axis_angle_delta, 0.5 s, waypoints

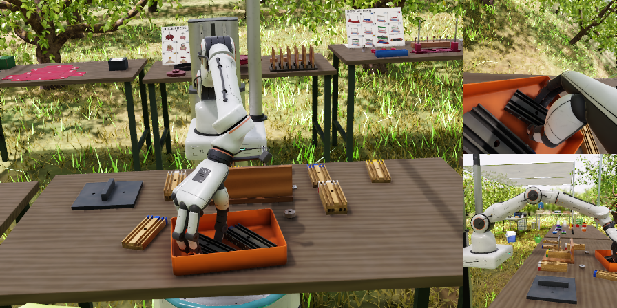R 885 11 26, 1 0 -100, 73 -68 0, 55, tips 21 29 176, 34 106 178, 9 106 178, -14 61 80, -31 60 72. Base. Camera 2033 118 667, -94 -3 -34, -2 100 -5

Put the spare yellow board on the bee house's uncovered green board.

position: -0.1 0.0 1.5; gripper: 6.3; thumb: 0.0 -0.5 0.0; index: 0.0 0.2 0.0; middle: 0.0 0.2 0.0; ring: 0.0 -0.3 1.1; little: 0.2 -0.5 0.8
base: 0.0 0.0 0.0
